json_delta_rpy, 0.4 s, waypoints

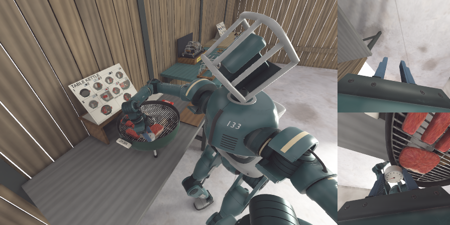R 337 -273 258, -27 13 -95, -44 -90 0, 48. L 391 304 380, 31 0 -95, 1 100 1, 34. Base. Camera 484 305 856, -34 -72 -61, -88 48 -7

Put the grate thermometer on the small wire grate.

{"right": {"position": {"x": -134.6, "y": -75.6, "z": -4.9}, "rotation": {"roll": 0.5, "pitch": 0.4, "yaw": -6.4}, "grip": 0.34}, "left": {"position": {"x": -0.1, "y": 0.0, "z": 0.1}, "rotation": {"roll": 0.1, "pitch": 0.0, "yaw": 0.0}}}
